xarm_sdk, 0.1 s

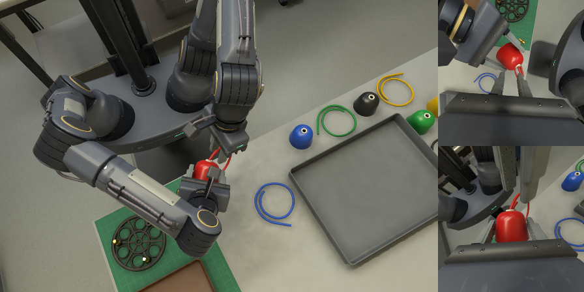R 414 100 1033, -71 24 -66, 48 86 -20, 68. L 401 141 1101, 9 -25 -96, -98 -17 -5, 27. Camera 678 89 1773, -40 8 -91, 34 94 -7
right.set_servo_cartesian([414.1, 100.0, 1033.2, -163.4, -46.4, 138.7])
right.set_gripper_position(525)
left.set_servo_cartesian([401.3, 141.3, 1101.4, -177.3, -15.2, -80.9])
left.set_gripper_position(207)

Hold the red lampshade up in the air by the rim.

right.set_servo_cartesian([415.9, 98.6, 1033.7, -164.3, -45.4, 138.9])
right.set_gripper_position(502)
left.set_servo_cartesian([395.0, 155.4, 1114.1, -177.9, -15.5, -80.7])
